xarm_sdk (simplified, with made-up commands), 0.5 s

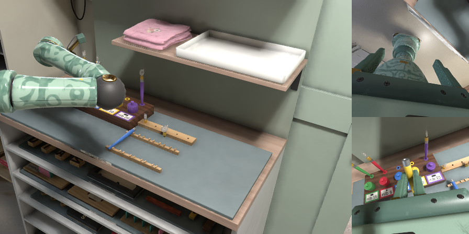R 482 -394 1085, 69 -44 -58, -54 -84 0, 12. L 349 -1 1213, 0 0 -100, 0 -100 0, 110. Base. Camera -634 -789 1609, 85 7 -52, 11 -99 5
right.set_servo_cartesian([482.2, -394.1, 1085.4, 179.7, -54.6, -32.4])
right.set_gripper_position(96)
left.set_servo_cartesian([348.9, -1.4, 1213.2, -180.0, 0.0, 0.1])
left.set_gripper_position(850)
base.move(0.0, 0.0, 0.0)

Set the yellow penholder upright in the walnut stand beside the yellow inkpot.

right.set_servo_cartesian([553.4, -437.6, 1101.1, 179.8, -75.7, -27.4])
right.set_gripper_position(4)
left.set_servo_cartesian([348.8, -1.4, 1213.2, -180.0, 0.0, 0.1])
base.move(0.0, -0.1, 0.0)
